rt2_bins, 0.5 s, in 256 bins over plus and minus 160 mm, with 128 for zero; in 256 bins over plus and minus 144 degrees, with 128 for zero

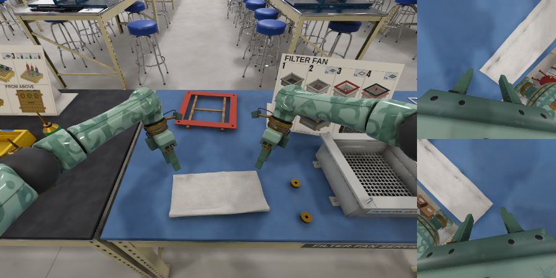R 521 -178 59, -33 27 -90, 75 -51 -43, 61. L 514 120 57, -33 -28 -90, -73 -54 43, 58. Base. Head 0 46. Camera 149 0 552, 69 0 -72, 0 -100 0

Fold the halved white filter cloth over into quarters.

0 118 128 181 123 116 145 115 118 128 181 134 117 111 113 128 128 128 128 128
